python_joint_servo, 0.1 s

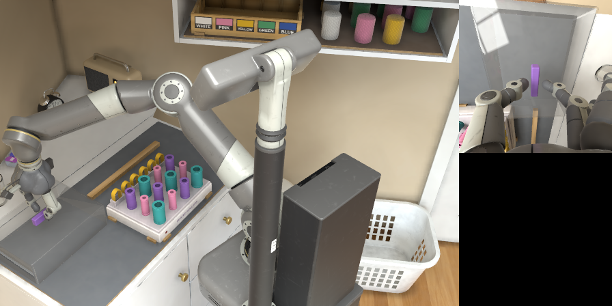R joints 0 51 56 78 -70 82 21, 633 351 927, 7 2 -100, 96 25 8, 26, tips 0 -26 176, 30 125 157, 0 23 178, -30 123 159. Torso joints 683. Base. Camera -505 680 1986, 57 -53 -62, -68 -74 1
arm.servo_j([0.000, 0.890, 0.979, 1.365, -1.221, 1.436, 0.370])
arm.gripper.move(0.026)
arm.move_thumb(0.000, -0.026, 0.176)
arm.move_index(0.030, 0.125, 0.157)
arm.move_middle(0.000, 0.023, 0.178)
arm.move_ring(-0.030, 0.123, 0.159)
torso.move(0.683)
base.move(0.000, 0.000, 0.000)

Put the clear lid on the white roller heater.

arm.servo_j([-0.001, 0.898, 0.975, 1.374, -1.222, 1.419, 0.384])
arm.gripper.move(0.017)
arm.move_thumb(0.000, -0.022, 0.176)
arm.move_index(0.030, 0.124, 0.156)
arm.move_middle(0.000, 0.019, 0.178)
arm.move_ring(-0.030, 0.125, 0.156)
